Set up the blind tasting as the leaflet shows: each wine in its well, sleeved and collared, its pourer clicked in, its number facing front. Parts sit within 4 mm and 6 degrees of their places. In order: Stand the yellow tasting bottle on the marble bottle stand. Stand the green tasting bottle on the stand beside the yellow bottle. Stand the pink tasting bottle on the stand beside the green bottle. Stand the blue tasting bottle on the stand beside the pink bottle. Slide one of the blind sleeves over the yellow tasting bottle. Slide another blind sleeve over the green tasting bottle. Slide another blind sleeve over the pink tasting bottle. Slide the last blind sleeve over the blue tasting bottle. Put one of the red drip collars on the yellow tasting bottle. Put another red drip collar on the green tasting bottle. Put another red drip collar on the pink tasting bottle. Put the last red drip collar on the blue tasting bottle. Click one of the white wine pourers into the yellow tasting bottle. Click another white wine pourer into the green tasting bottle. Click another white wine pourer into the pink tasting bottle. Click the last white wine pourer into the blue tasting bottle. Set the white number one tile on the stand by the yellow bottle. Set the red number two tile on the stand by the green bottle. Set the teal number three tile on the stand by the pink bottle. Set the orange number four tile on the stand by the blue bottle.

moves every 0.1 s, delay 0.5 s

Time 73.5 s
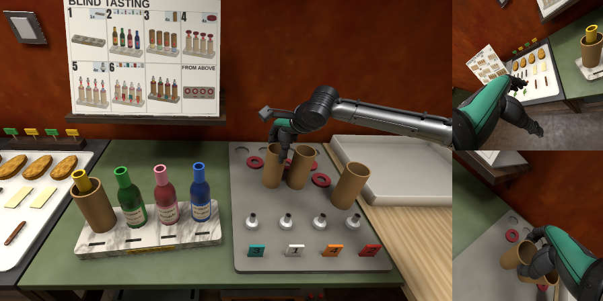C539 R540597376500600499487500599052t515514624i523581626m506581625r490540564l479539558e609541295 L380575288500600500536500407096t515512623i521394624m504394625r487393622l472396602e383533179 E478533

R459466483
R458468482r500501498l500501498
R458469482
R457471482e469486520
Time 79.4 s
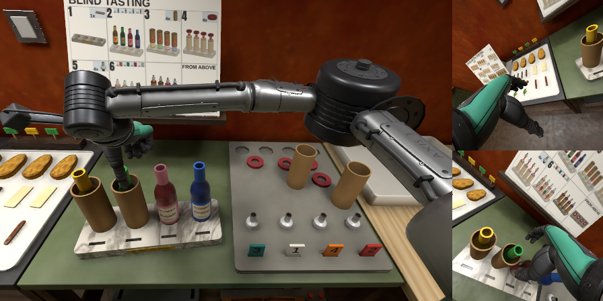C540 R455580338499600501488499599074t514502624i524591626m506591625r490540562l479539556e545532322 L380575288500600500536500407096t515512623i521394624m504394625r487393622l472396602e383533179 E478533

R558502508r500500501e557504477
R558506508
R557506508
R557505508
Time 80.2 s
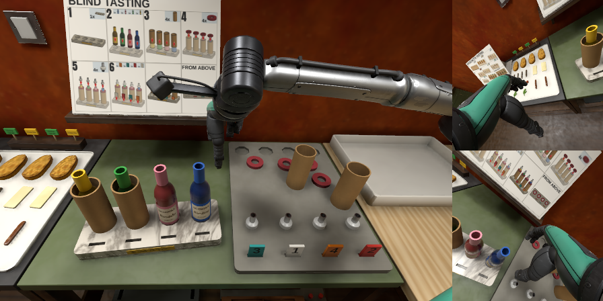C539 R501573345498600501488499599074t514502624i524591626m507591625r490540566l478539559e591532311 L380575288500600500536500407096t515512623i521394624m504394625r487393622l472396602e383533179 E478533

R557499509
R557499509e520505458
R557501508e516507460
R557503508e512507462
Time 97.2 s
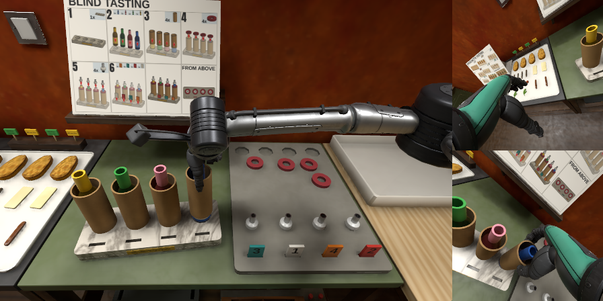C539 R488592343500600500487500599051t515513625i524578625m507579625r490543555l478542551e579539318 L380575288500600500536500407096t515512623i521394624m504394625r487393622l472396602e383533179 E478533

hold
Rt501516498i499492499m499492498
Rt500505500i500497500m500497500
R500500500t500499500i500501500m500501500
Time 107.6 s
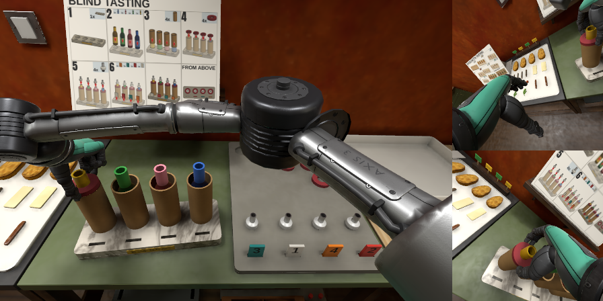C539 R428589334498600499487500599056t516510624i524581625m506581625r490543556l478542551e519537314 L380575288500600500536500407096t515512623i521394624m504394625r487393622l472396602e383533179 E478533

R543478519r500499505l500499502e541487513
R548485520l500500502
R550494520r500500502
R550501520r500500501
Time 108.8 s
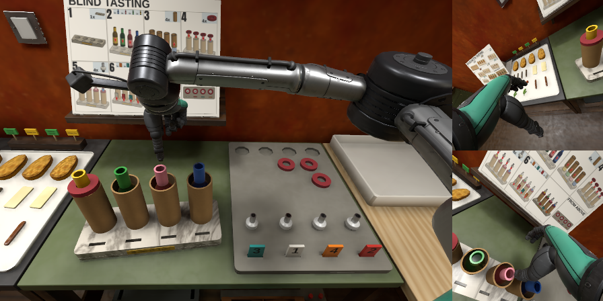C539 R471575352498600500487500599074t515502624i524591625m506591625r490540566l479539559e559531322 L380575288500600500536500407096t515512623i521394624m504394625r487393622l472396602e383533179 E478533

R548515520
R546519521e530505482
R543525521500500499500e524505484
R541529521e520508485
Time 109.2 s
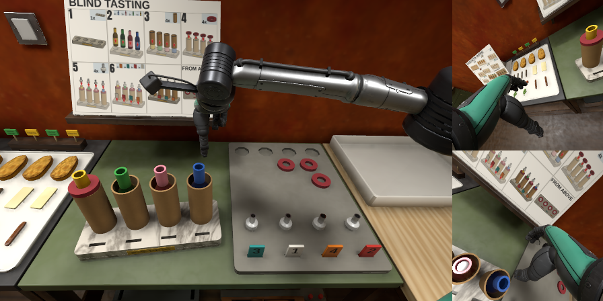C539 R493578361499600500487500599074t515502624i524591625m506591625r490540566l479539560e579533318 L380575288500600500536500407096t515512623i521394624m504394625r487393622l472396602e383533179 E478533

R539532521e517508486
R538533522501501500500
R538532523
R538530524
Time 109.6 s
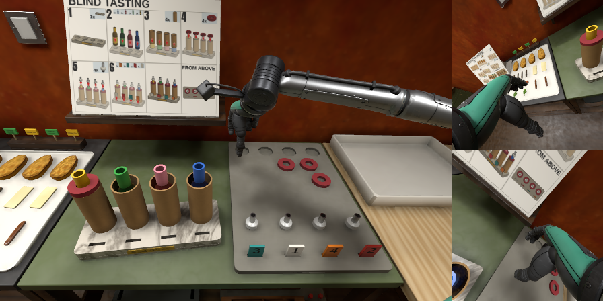C540 R513585369499600499487501599074t515502624i524591625m506591625r490540566l479539560e594536310 L380575288500600500536500407096t515512623i521394624m504394625r487393622l472396602e383533179 E478533

R539529525
R539528525
R539527525
R537525525
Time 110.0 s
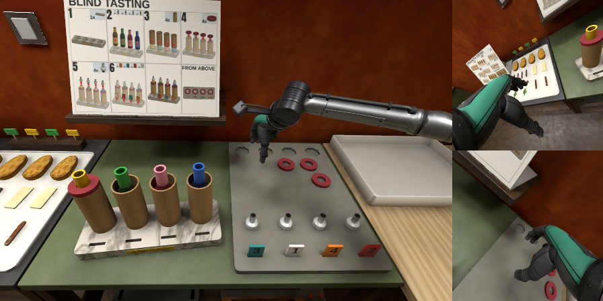C539 R529599379500600499488501599074t515502624i524591625m506591625r490540566l479539560e601539304 L380575288500600500536500407096t515512623i521394624m504394625r487393622l472396602e383533179 E478533

R529520520
R519515513e496501504
R509508506
R504503503
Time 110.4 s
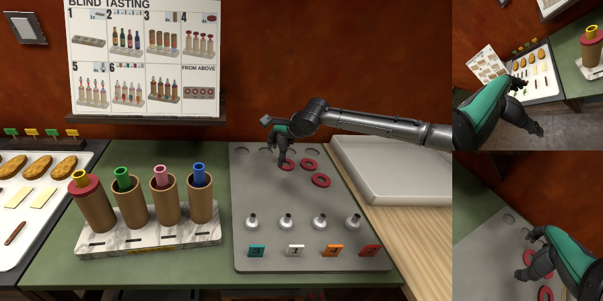C539 R546612389500600499487501599074t515502624i524591625m506591625r490540566l479539560e603543302 L380575288500600500536500407096t515512623i521394624m504394625r487393622l472396602e383533179 E478533

hold
hold
hold
R500508500
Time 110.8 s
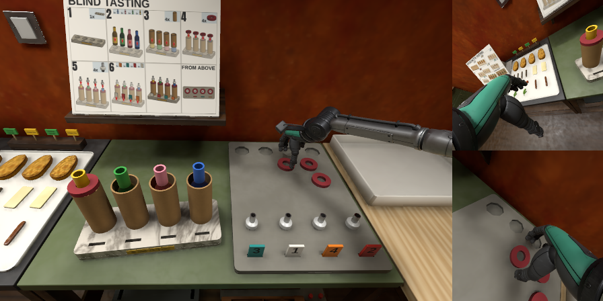C540 R557620397499600499488501599074t515502624i524591625m506591625r490540566l479539560e602544303 L380575288500600500536500407096t515512623i521394624m504394625r487393622l472396602e383533179 E478533

R501516500
R501519500
R500516501
R500510500
hold
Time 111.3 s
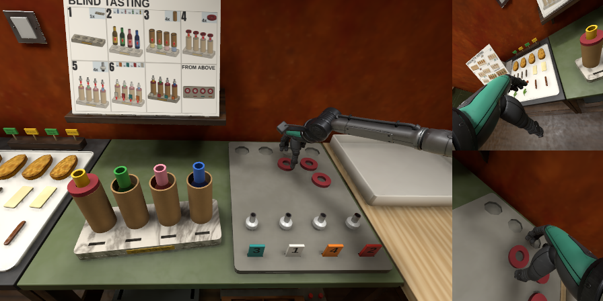C540 R557620397499600499488501599074t515502624i524591625m506591625r490540566l479539560e602544303 L380574288500600500536500407096t515512623i521394624m504394625r487393622l472396602e383533179 E478533

hold
Rm500501501
Rt499500500
hold
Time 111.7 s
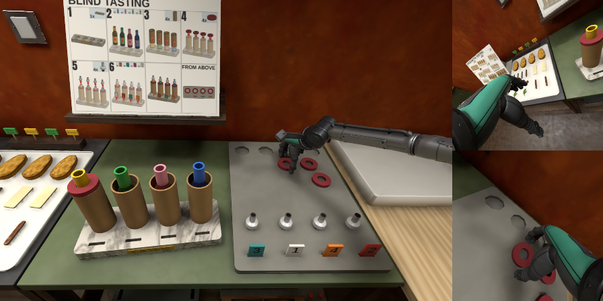C540 R558627397500600499487501599074t515502624i524591625m506591625r490540566l479539560e600547304 L380574288500600500536500407096t515512623i521394624m504394625r487393622l472396602e383533179 E478533

hold
hold
Rm501502501
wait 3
Rm500502501
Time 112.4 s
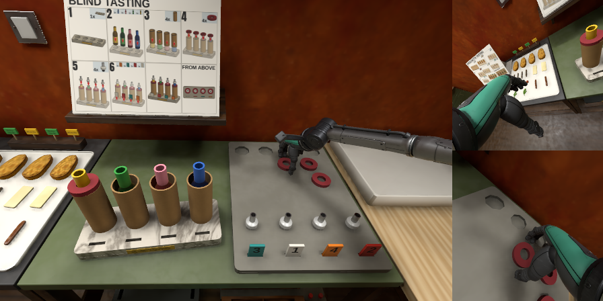C539 R558628398499600500488500599074t515502624i524591625m506591625r490540566l479539560e600547304 L380574288500600500536500407096t515512623i521394624m504394625r487393622l472396602e383533179 E478533

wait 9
R500501499t500501500i500499500m499500500
R500500499t500506500i500493500m500494500
Rt500512500i500488500m500489500
Rt500512500i500488500m500488500
Rt500510500i500495500m500489500
R500498499t500498500i499500500m500495500
R498488499t501499500i499499500m500499500
R493475497t501507500i499495500m500498499r500500499l500500499
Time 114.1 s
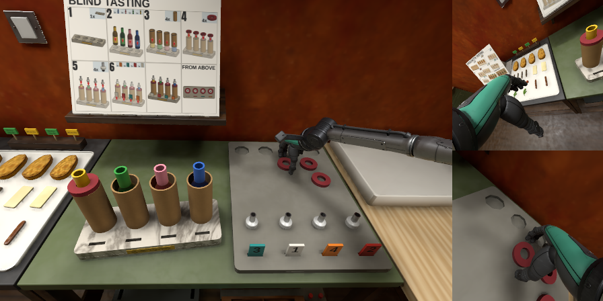C539 R558627397499600500488500599072t515503624i524589625m506592626r490540566l479539560e600547304 L380574288500600500536500407096t515512623i521394624m504394625r487393622l472396602e383533179 E478533

R483465490t501516498i500492499m500495498r500500497l500500497
R471461482t501519498i500491499m500493498l501500497
R464461477r500500497
R459465476t501518498i499489499m500491499r500500497l501501497
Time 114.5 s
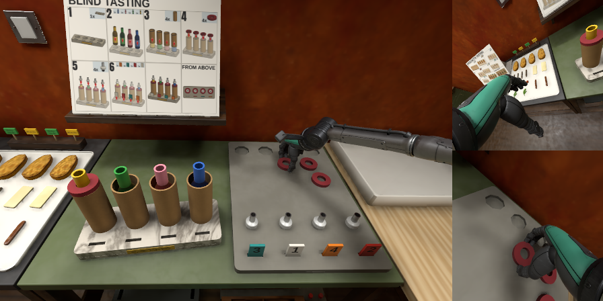C539 R558627397500600499488501599054t515511625i524581625m506580626r490540566l479539560e600547304 L380574288500600500536500407096t515512623i521394624m504394625r487393622l472396602e383533179 E478533

R457469475e496492504
R456471474r500500497e493492507
R456472474r500500497l500500498e491491509
R455474473
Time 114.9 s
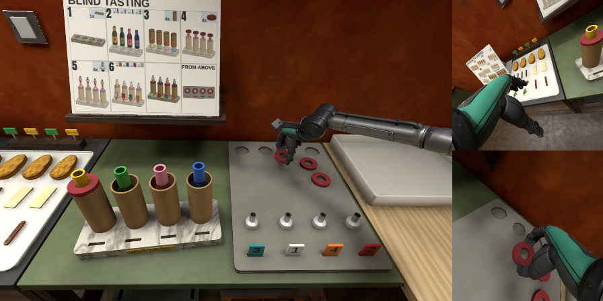C540 R551614393499600500488500599052t515513624i524580625m506580625r490540564l479539557e603543302 L380574288500600500536500407096t515512623i521394624m504394625r487393622l472396602e383533179 E478533

R455473474r500501497l500500498
R454473475
R454475475
R454476474499499500500r499501499l500501499e470489518
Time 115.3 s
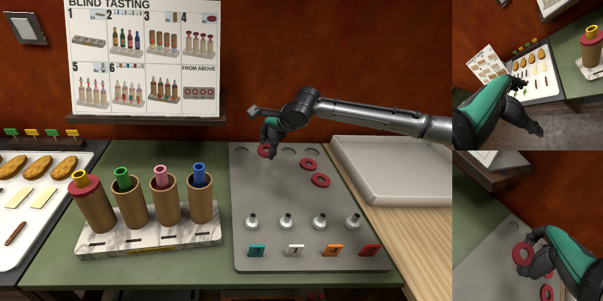C539 R533600383499600500488500599051t515513625i524579625m506579625r490540561l479540554e602540303 L380575288500600500536500407096t515512623i521394624m504394625r487393622l472396602e383533179 E478533

R453476474
R453477475
R453479474t500519497r500502499l500501499
R452478475e458488514
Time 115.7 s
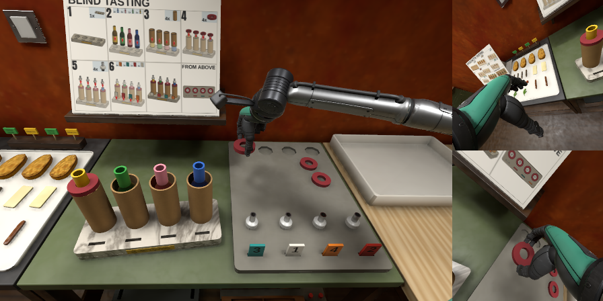C540 R514589371500600500488500599051t515513625i524579625m506579625r491541557l479540552e595537309 L380574288500600500536500407096t515512623i521394624m504394625r487393622l472396602e383533179 E478533

R452478475e456485511
R452481475499500500500e455486508
R451485475
R450492474
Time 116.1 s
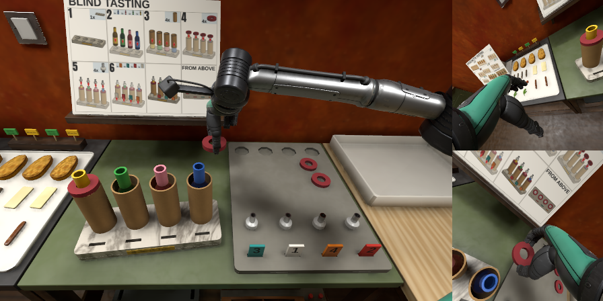C539 R494579361500600500487500599051t515513625i524579625m506579625r490541557l479541551e582533316 L380575288500600500536500407096t515512623i521394624m504394625r487393622l472396602e383533179 E478533

R450502475
R454513478
R468520484e469506497
R482520490t502518497m500492498e483506498
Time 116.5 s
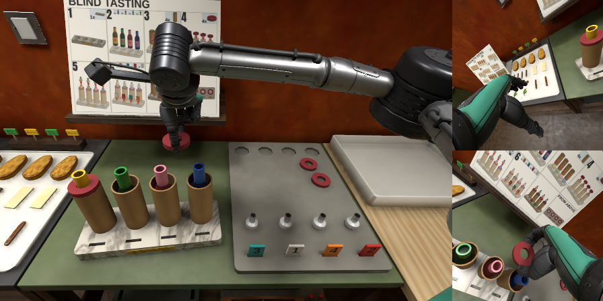C539 R474570350500600500488500599051t514513624i524579625m506579626r490543556l478542551e564528321 L380575288500600500536500407096t515512623i521394624m504394625r487393622l472396602e383533179 E478533

R493513496e492504499
R498505499
hold
hold
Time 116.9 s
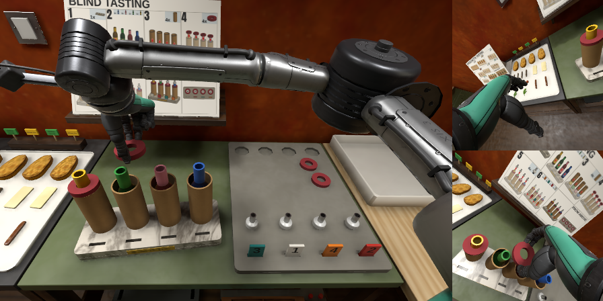C539 R453571339500600499488501599051t514513624i524579625m506579626r490543556l478542551e543528321 L380575288500600500536500407096t515512623i521394624m504394625r487393622l472396602e383533179 E478533

hold
R502506501501500501500
R503512502502500502500
R502513501
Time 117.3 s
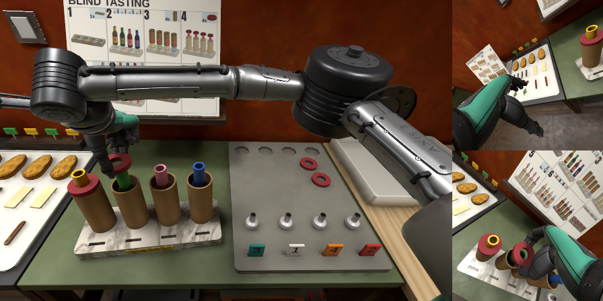C540 R448576337500600500488500599051t515513624i524579625m506579625r490543556l478542551e537529320 L380574288500600500536500407096t515512623i521394624m504394625r487393622l472396602e383533179 E478533

R501511500
R500514500
R500519500
R500521500
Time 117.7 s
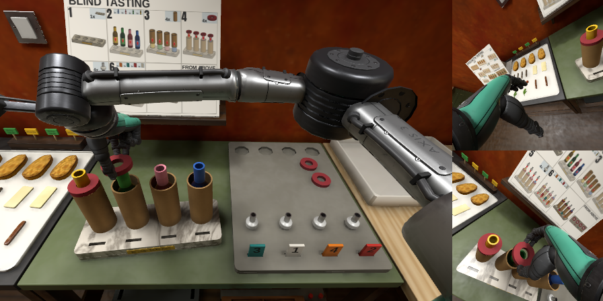C539 R448578337499600501488499599051t515513624i524579625m506579625r490543556l478542551e538530321 L380575288500600500536500407096t515512623i521394624m504394625r487393622l472396602e383533179 E478533

R500519500
R500511500
hold
hold
